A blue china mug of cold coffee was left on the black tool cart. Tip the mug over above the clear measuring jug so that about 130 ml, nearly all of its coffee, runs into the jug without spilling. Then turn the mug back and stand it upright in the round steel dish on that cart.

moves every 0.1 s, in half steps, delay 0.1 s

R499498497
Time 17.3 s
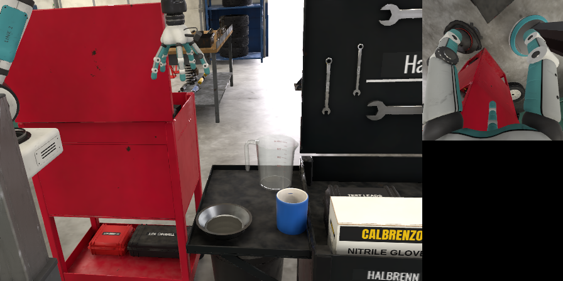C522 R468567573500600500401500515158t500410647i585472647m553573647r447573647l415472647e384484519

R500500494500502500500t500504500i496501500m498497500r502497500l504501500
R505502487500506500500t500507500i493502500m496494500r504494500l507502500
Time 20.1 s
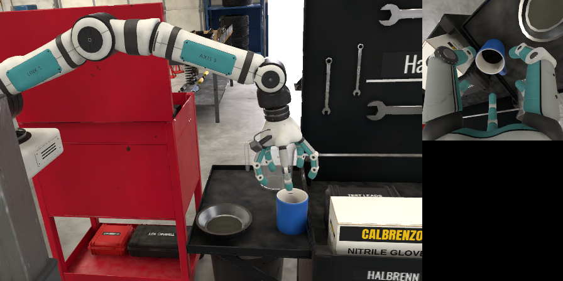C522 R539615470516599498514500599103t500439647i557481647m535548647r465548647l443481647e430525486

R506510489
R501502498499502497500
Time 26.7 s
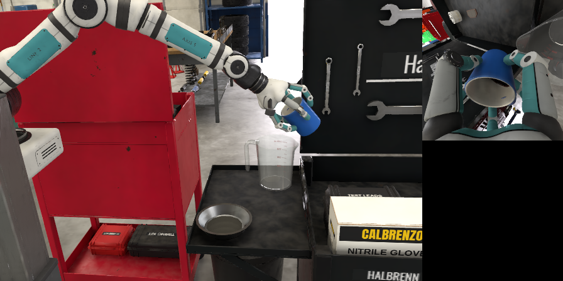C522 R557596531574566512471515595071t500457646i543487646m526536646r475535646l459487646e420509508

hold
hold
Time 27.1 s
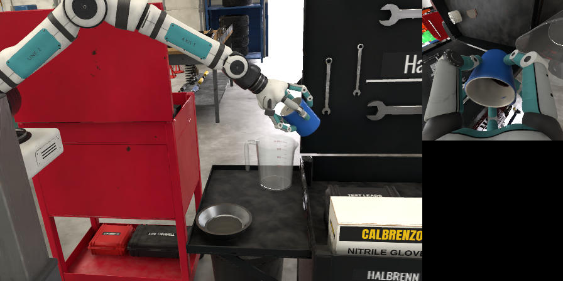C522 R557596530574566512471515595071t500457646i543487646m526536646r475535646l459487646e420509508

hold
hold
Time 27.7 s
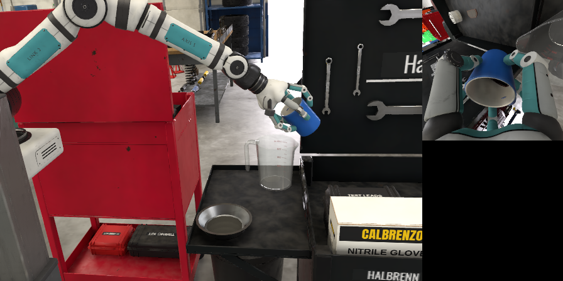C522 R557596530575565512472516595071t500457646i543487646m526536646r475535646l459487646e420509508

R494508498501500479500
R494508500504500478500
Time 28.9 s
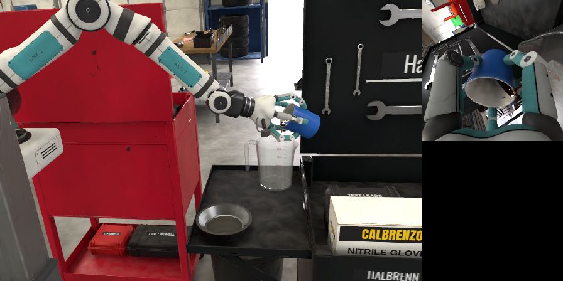C522 R556600530593533515477521595071t500457646i543487646m526536646r475535646l459487646e422511509

R492498497502500484500
R492496497504500484500
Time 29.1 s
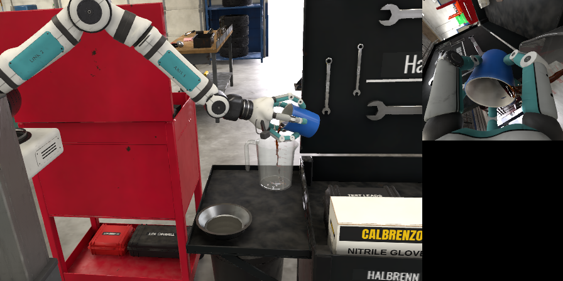C522 R555600530594529515478522595071t500457646i543487646m526536646r475535646l459487646e422512509

R494494500504500484500
R494492500502500484500
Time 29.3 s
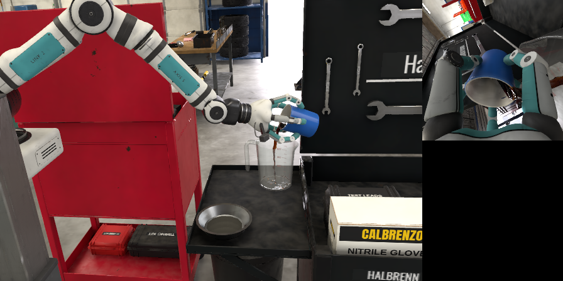C522 R555600530596523516479522595071t500457646i543487646m526536646r475535646l459487646e423513509

R492494499502500484500
R490494498502500482500
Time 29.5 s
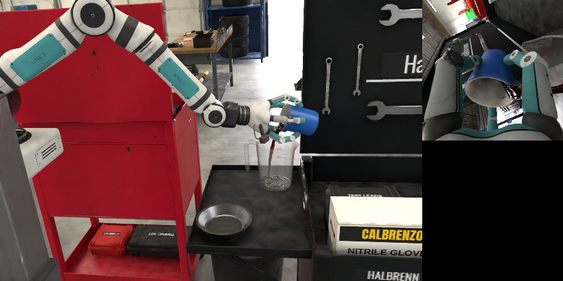C522 R555599530597518516480523595071t500457646i543487646m526536646r475535646l459487646e424514509

R490492498502500482500
R492490499501500479500
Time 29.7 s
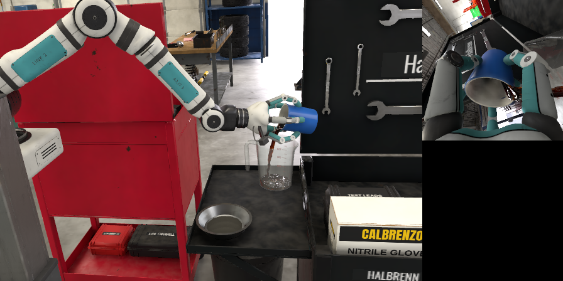C522 R554599530598511516482523596071t500457646i543487646m526536646r475535646l459487646e425516509

R492488499502500477500
R490488498504500478500
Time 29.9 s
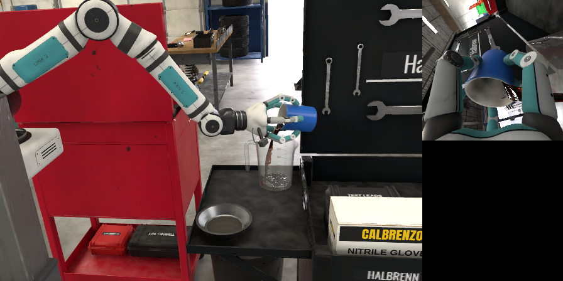C522 R553598530599504516484524596071t500457646i543487646m526536646r475535646l459487646e426517509

R488486498505500476500
R488486498503500475500
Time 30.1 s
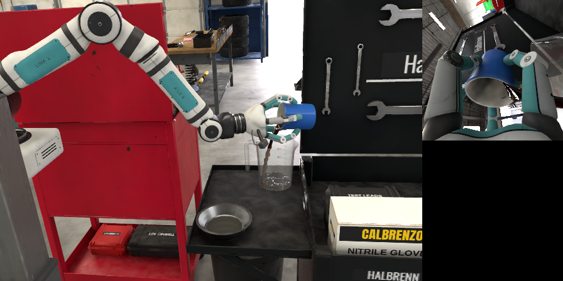C522 R552596530599496516486524596071t500457646i543487646m526536646r475535646l459487646e427520510

R491486497502500477500
R492490497502500484500
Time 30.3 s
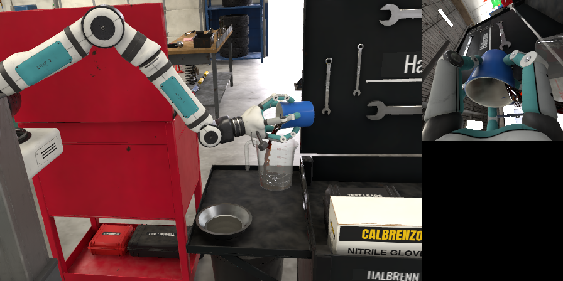C522 R551595530598487516488524596071t500457646i543487646m526536646r475535646l459487646e428522510

R494494498502500488500
hold
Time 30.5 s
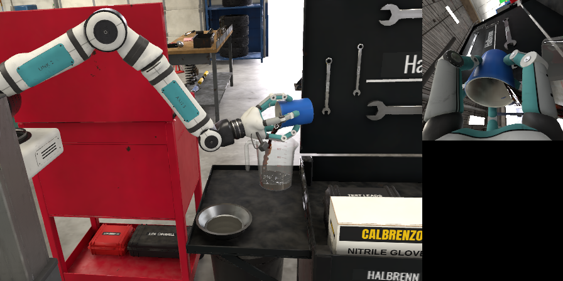C522 R551594530597481516489524596071t500457646i543487646m526536646r475535646l459487646e430524510

hold
Rm478476487
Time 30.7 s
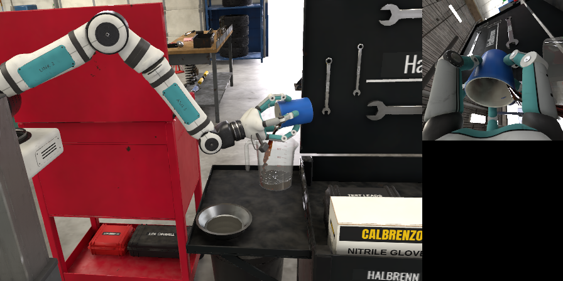C522 R550594530596478516490524597071t500457646i543487646m526536646r475535646l459487646e430525510

hold
hold
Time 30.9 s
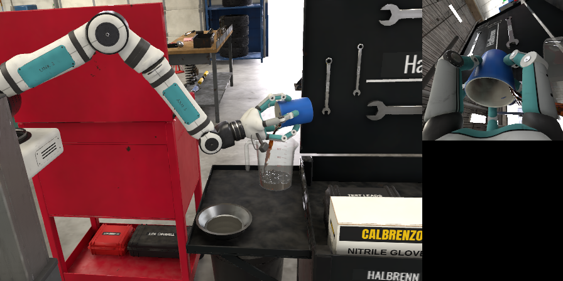C522 R550594530596478516490524597071t500457646i543487646m526536646r475535646l459487646e430525510

hold
hold
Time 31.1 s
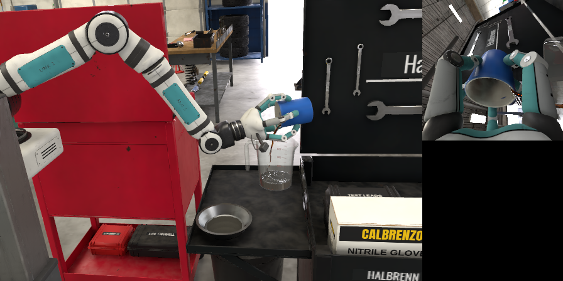C522 R550594530596478516490524597071t500457646i543487646m526536646r474535646l459487646e430525510

hold
hold
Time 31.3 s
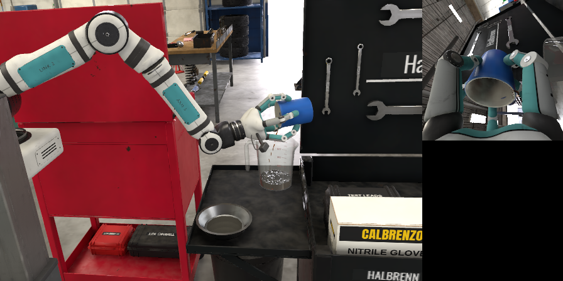C522 R551594530596478516490524597071t500457646i543487646m526536646r474535646l459487646e430525510

hold
hold
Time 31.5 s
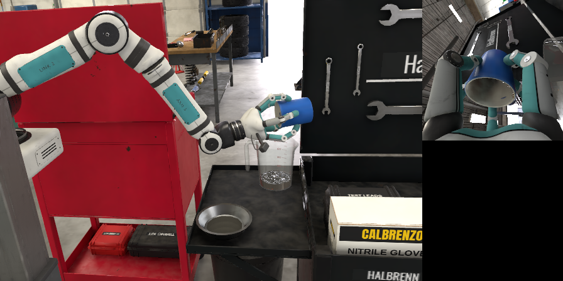C522 R551594530596478516490524597071t500457646i543487646m526536646r474535646l459487646e430525510

R496496500
hold
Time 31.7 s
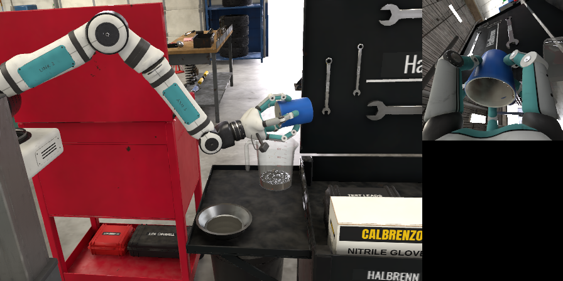C522 R550594530596478516490524597071t500457646i543487646m526536646r474535646l459487646e430525510

hold
hold
